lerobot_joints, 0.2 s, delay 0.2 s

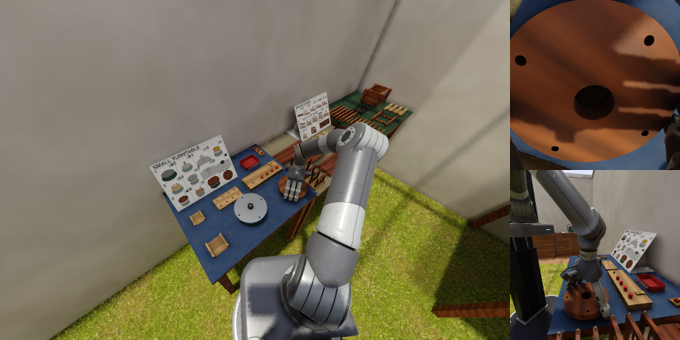R joints 34 60 28 89 -48 53 -164, 618 -138 832, -9 4 -100, -93 36 9, 152, tips 0 -105 168, 30 94 176, 0 99 173, -30 93 176. Torso joints 836. Base. Camera 17 150 1703, 66 -6 -75, -9 -100 0
{"j1.pos": 33.8, "j2.pos": 60.0, "j3.pos": 27.7, "j4.pos": 89.1, "j5.pos": -47.8, "j6.pos": 52.6, "j7.pos": -163.9, "grip.pos": 100, "thumb_x.pos": 0.0, "thumb_y.pos": -104.9, "thumb_z.pos": 167.9, "index_x.pos": 30.3, "index_y.pos": 94.0, "index_z.pos": 176.2, "middle_x.pos": 0.0, "middle_y.pos": 98.5, "middle_z.pos": 173.5, "ring_x.pos": -30.3, "ring_y.pos": 93.4, "ring_z.pos": 176.4, "t1.pos": 836.1, "forward.pos": 0.0, "left.pos": 0.0, "turn_left.pos": 0.0}

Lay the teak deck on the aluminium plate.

{"j1.pos": 33.9, "j2.pos": 59.5, "j3.pos": 27.8, "j4.pos": 89.4, "j5.pos": -47.7, "j6.pos": 52.9, "j7.pos": -164.0, "grip.pos": 100, "thumb_x.pos": 0.0, "thumb_y.pos": -77.0, "thumb_z.pos": 179.3, "index_x.pos": 30.3, "index_y.pos": 75.5, "index_z.pos": 182.2, "middle_x.pos": 0.0, "middle_y.pos": 81.5, "middle_z.pos": 179.4, "ring_x.pos": -30.3, "ring_y.pos": 75.0, "ring_z.pos": 182.4, "t1.pos": 836.0, "forward.pos": 0.0, "left.pos": 0.0, "turn_left.pos": 0.0}
